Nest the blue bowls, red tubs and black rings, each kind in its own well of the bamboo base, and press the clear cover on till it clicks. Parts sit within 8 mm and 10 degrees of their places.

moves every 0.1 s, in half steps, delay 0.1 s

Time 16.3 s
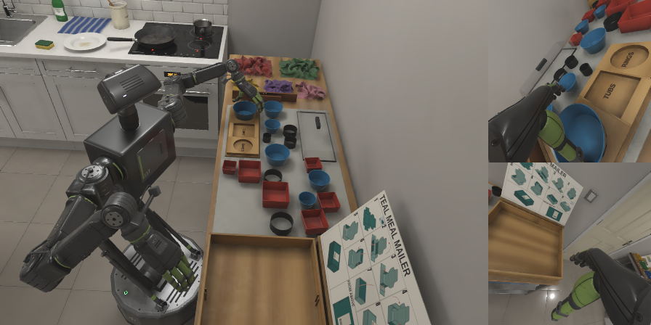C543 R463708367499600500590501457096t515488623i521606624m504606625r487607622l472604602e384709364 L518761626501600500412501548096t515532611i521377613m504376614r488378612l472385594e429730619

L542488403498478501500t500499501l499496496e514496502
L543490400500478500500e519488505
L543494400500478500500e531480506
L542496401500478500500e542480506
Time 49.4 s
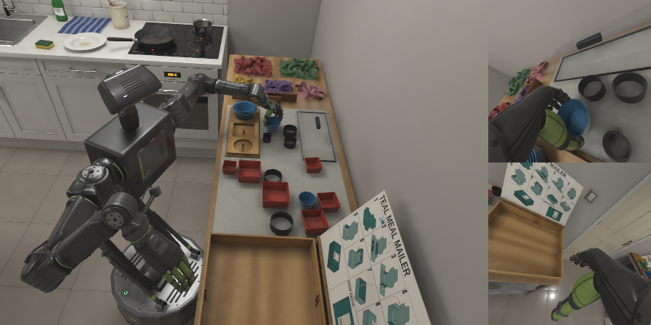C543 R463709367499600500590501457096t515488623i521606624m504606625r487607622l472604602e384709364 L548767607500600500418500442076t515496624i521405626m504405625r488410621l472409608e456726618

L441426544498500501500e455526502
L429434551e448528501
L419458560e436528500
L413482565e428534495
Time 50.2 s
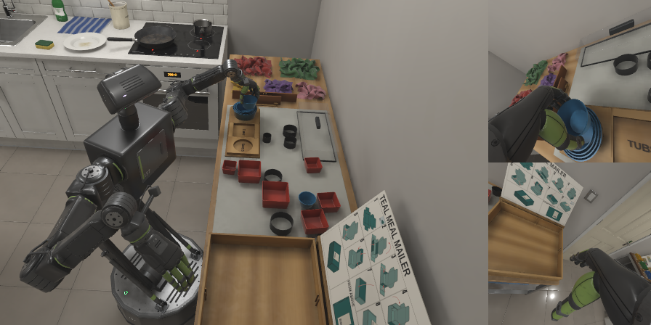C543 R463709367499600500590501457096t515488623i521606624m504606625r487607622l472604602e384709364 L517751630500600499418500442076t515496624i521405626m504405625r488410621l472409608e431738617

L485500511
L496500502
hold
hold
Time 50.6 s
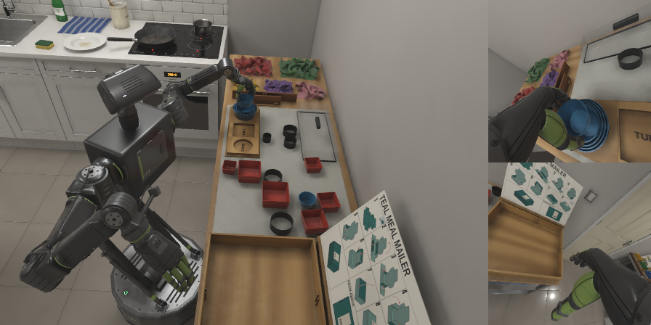C543 R463709367499600500590501457096t515488623i521606624m504606625r487607622l472604602e384709364 L514752633500600499418500442076t515496624i521405626m504405625r488410621l472409608e427739616

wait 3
L503498497
hold
hold
L500498500
hold
L497502499
L497510497
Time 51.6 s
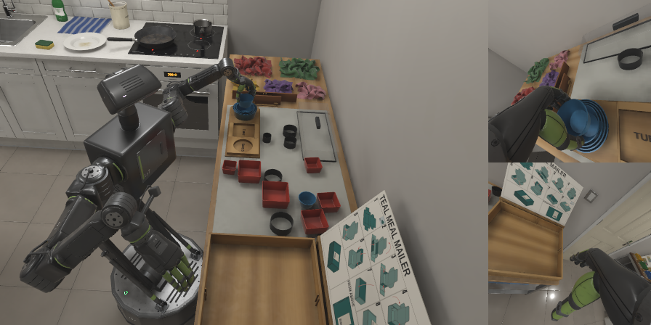C543 R463709367499600500590501457096t515488623i521606624m504606625r487607622l472604602e384709364 L514752633500600499418500442076t515496624i521405626m504405625r488410621l472409608e427739616

L497522497501500497500
L497534499
L498538501e484520489
L500534500e492518491
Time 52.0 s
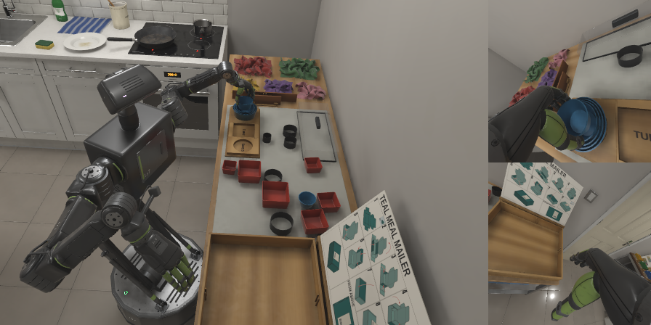C543 R463709367499600500590501457096t515488623i521606624m504606625r487607622l472604602e384709364 L513757632501600500418501442076t515496624i521405626m504405625r488410621l472409608e424741615

L502526499
L501516497
L501506497
hold
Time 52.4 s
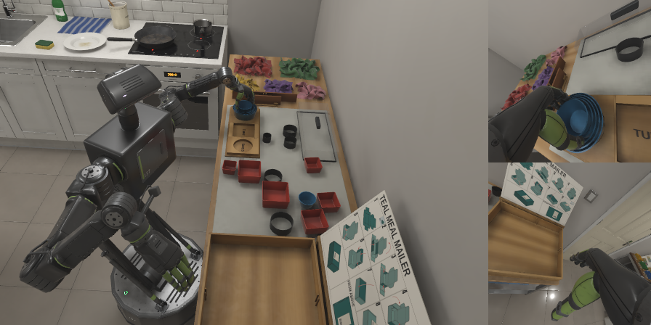C543 R463708367499600500590501457096t515488623i521606624m504606625r487607622l472604602e384709364 L513763633501600500418501442076t515496624i521405626m504405625r488410621l472409608e423744613

hold
L500500500t500491500i500505501m499503500r500501500
Lt500497500i500502500m500501500
Lt500501500i500499500m500499500r500499500
L501494497t500503500i500497500m501497500r500496500l500497499
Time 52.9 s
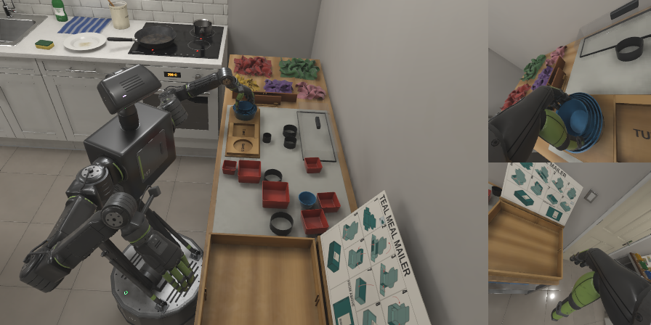C543 R463709367499600500590501457096t515488623i521606624m504606625r487607622l472604602e384709364 L514763633501600500418501442077t515497624i521404626m503405625r487410621l472409608e423744613

L504484489500502500500t500505500i500497501m500494500r500494500l500495498
L509472476500508500500t500510500i500494500m500493500r500490500l500491496
L522472446500520500500t500507500i500498500m500497500
L534478419502530499500i500501500m500501500r500496500e530492509
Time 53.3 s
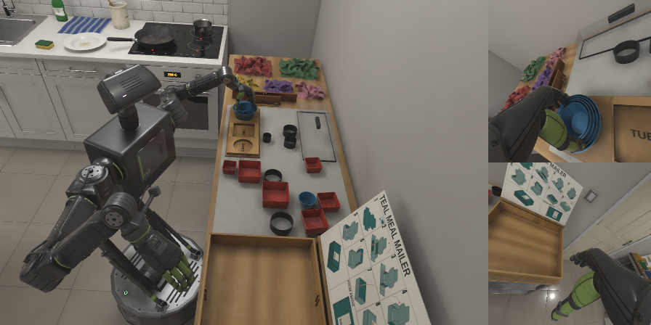C543 R463708367499600500590501457096t515488623i521606624m504606625r487607622l472604602e384709364 L514760630501600500417501445089t515503624i521399626m504399626r487403621l472404606e424743614

L542486403502536499500i500501500e536494508
L545488399500540500500e543488509
L544488397500540500500e546482510
L544490397500538500500e552480510
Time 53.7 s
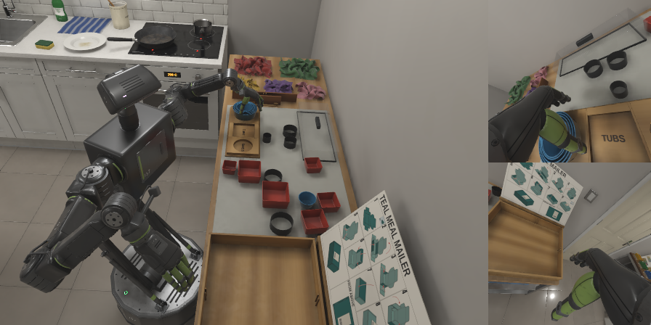C543 R463708367499600500590501457096t515488623i521606624m504606625r487607622l472604602e384709364 L523757611501600500405501467090t515507624i521404627m504400625r487399621l472399604e431741616

L544492397500538500500e558480507
L544492397500540500500
L544494397500540500500
L543496398500538500500
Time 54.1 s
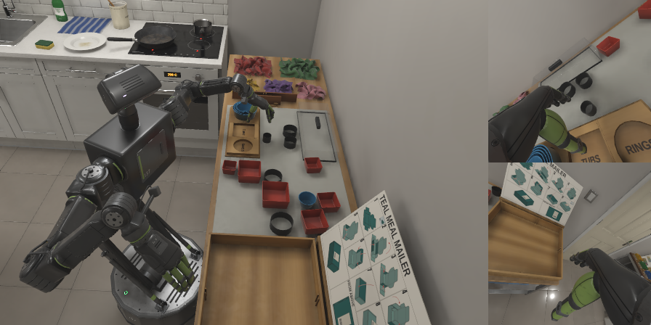C543 R463709367499600500590501457096t515488623i521606624m504606625r487607622l472604602e384708364 L533755589501600500400501496090t515507624i521404627m504400625r487399621l472399604e444736618

L543496398500538500500e575464496
L543496398500540500500
L545498399500540500500
L543500398498538501500
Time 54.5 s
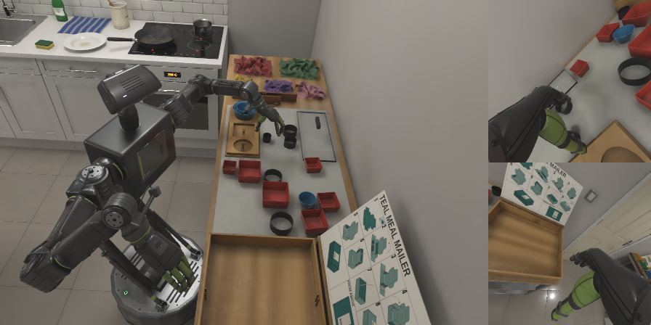C543 R463709367499600500590501457096t515488623i521606624m504606625r487607622l472604602e384709364 L542755567500600501403500526090t515507624i521404627m504400625r487399621l472399604e460726617

L543502398497538499500
L543504398499538498500
L543504398499538498500
L543504398499540498500
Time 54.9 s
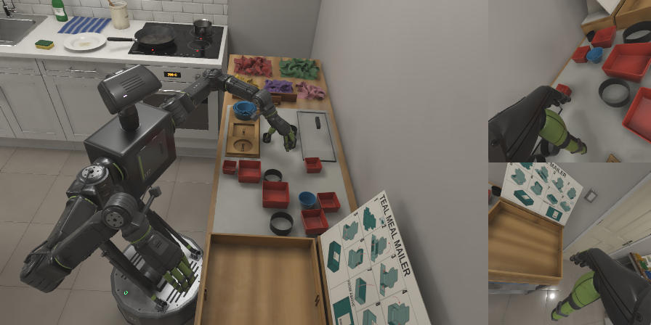C543 R463709367499600500590501457096t515488623i521606624m504606625r487607622l472604602e384709364 L552756545500600501415499552090t515507624i521404627m504400626r487399621l472399604e477713611

L543506400499540498500
L543508400499538498500e576456425
L543508400499538498500
L543508400499538498500
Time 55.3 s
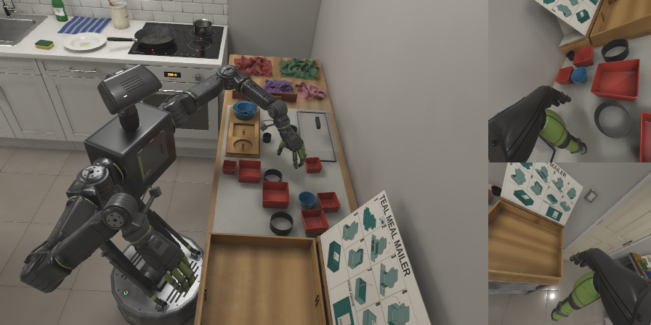C543 R463709367499600500590501457096t515488623i521606624m504606625r487607622l472604602e384709364 L561758523500600501434499575090t515507624i521404627m504400626r487399621l472399604e495702597

L543510398500538500500
L543512400500538500500
L542514403499538498500
L537514411499536498500
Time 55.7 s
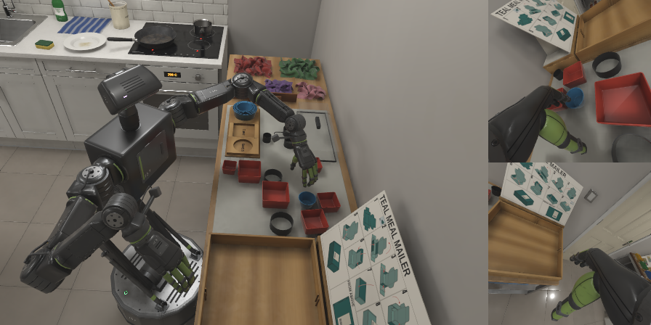C543 R463709366499600500590501457096t515488623i521606624m504606625r487607622l472604602e384709364 L571761501499600501458499591090t515507624i521404627m504400626r487399621l472399604e510701575

L526510434499526498500e529520411
L515506460499516498500
L506500484
L501498497497502499500
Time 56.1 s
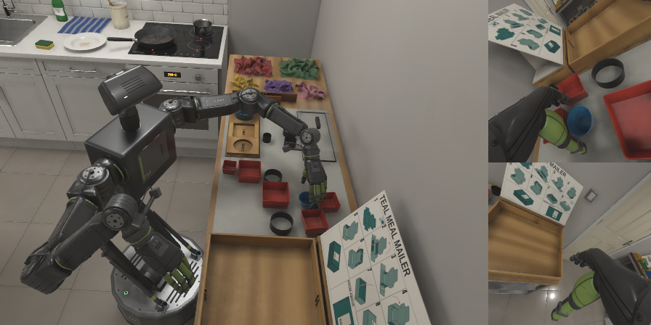C543 R463709366499600500590501457096t515488623i521606624m504606625r487607622l472604602e384709364 L577764486500600501477499597090t515507624i521404627m504400626r487399621l472399604e516706557

hold
hold
hold
hold
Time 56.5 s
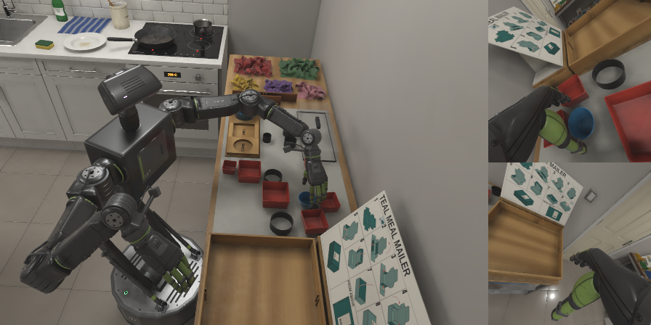C543 R463709366499600500590501457096t515488623i521606624m504606625r487607622l472604602e384709364 L578764485500600500478500598090t515507624i521404627m504400626r487399621l472399604e517707556

L497496503
L498496505
hold
hold
hold
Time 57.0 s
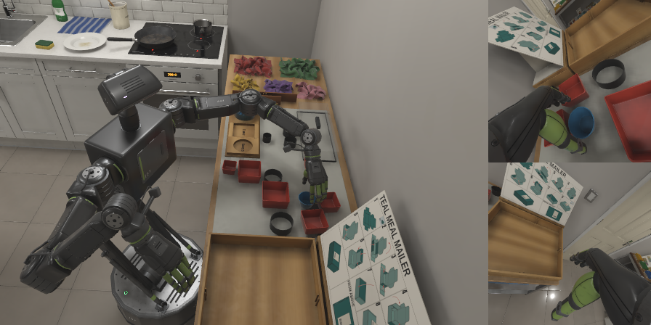C543 R463709366499600500590501457096t515488623i521606624m504606625r487607622l472604602e384709364 L578764485500600500478500597090t515507624i521404627m504400626r487399621l472399604e517707556

L495512504t500495500i500497498m500504500r500505500l500504502
L494526507
L496536506i500497498
L498538505501500502500i500496498r500501500
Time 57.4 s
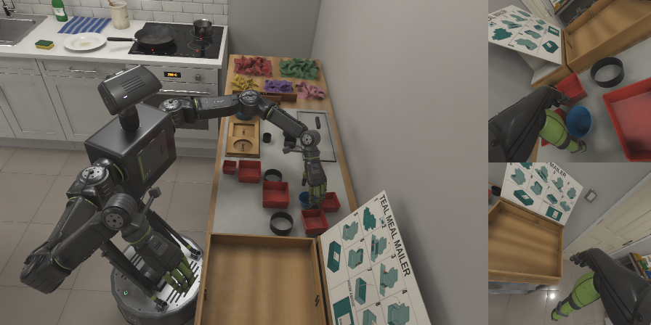C543 R463709366499600500590501457096t515488623i521606624m504606625r487607622l472604602e384709364 L577767486500600500478500597084t515503624i521405627m504403625r487403621l472402606e517708557

L499530503
L498516501t500499500i500492498
L498506501t500494501i500494499m500501500
Lt500501500
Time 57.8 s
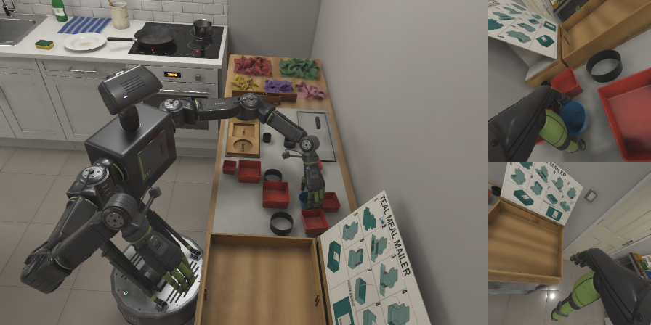C543 R463709366499600500590501457096t515488623i521606624m504606625r487607622l472604602e384709364 L577773486499600500478499597083t515502624i521404627m504404626r487404621l472403606e517712556

Lt500502500i500501499
Li500503500
Lt500496500i500504500m500505500r500506500l500504502
Lt500496500i500504500
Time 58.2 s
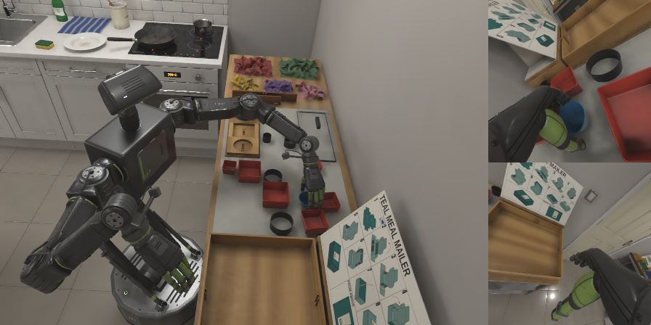C543 R463709366499600500590501457096t515488623i521606624m504606625r487607622l472604602e384709364 L577774486499600500478500597084t515502625i521402626m504404626r487404621l472403606e517712556

Lt500496500m500505500r500506500
Lt500496500i500503500m500505500r500506500l500504501
Lt500496500i501504500m500505500r500506500
Lt500496500m500505500r500505500l500507501
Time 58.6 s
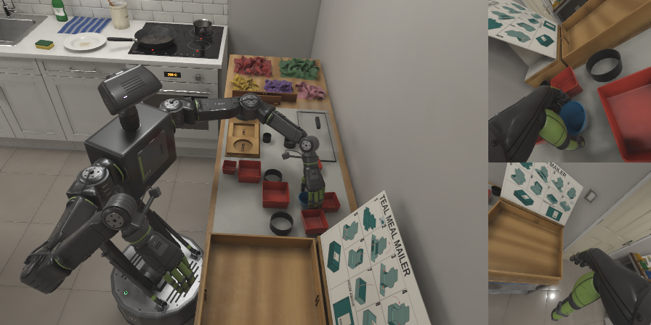C543 R463709366499600500590501457096t515488623i521606624m504606625r487607622l472604602e384709364 L577774486499600500478500597074t515497625i520406626m504410626r488411621l472408608e517712556

Lt500496500i500503500m500505500r500505500l500507501
Lt500501500i500504500m500500499r500505500l500506500
Lm500499500r500505500l500505500
Li500504500r500505500l500504500
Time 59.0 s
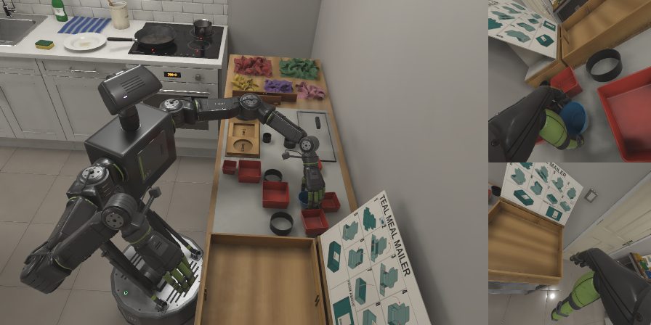C543 R463709366499600500590501457096t515488623i521606624m504606625r487607622l472604602e384709364 L577774486499600500478500597068t515495625i521410626m504413626r488418621l472417609e517712556

Li500504500r500505500l500505500
Lr500505500l500505500
Li500499500r500496500l500501500
Lt500493501i500501500m500502500r500494500l500493500
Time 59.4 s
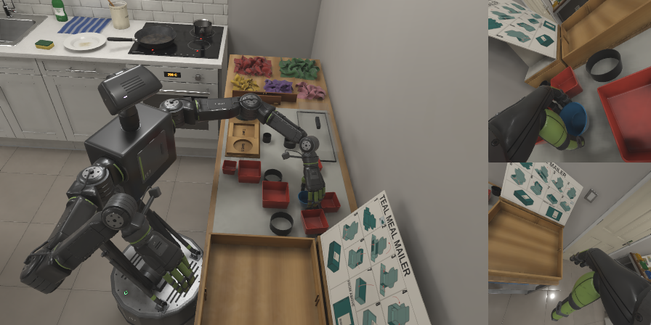C543 R463709366499600500590501457096t515488623i521606624m504606625r487607622l472604602e384709364 L577774486499600500478500597069t515497624i521414626m504412626r487423621l472423609e517712556

Lt500488500i500503500m500503499r500495500
Lt500486500i500507500m500504500r500499500
Lr500502500
Li499510500m500505500l500501500
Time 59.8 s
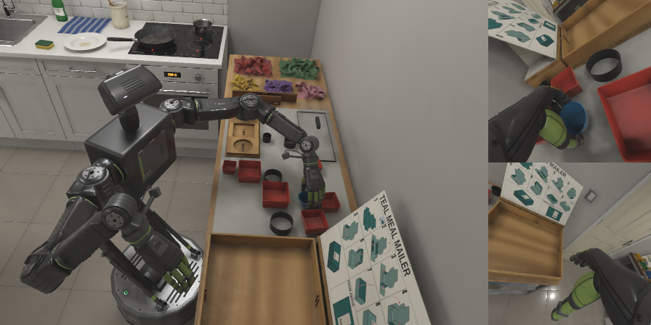C543 R463709366499600500590501457096t515488623i521606624m504606625r487607622l472604602e384709364 L577774486499600500478500597065t515493625i521413626m504413625r487418621l472416609e517712556

hold
Lm500505499r500502500
Lt501488499
L498494501
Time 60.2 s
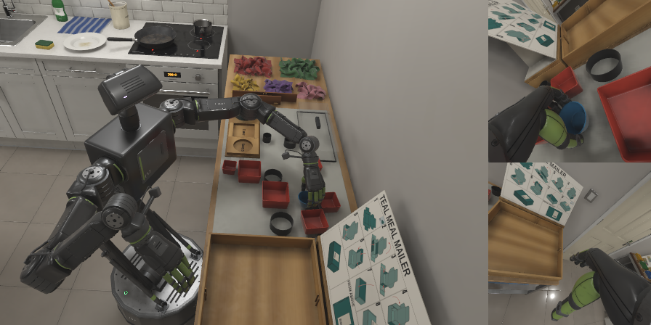C543 R463709366499600500590501457096t515488623i521606624m504606625r487607622l472604602e384709364 L577774486499600500478500597064t515493625i521414626m504414626r487420621l472417609e517712556

L498478501
L496458502e498474501
L494436507
L490424517499498498500
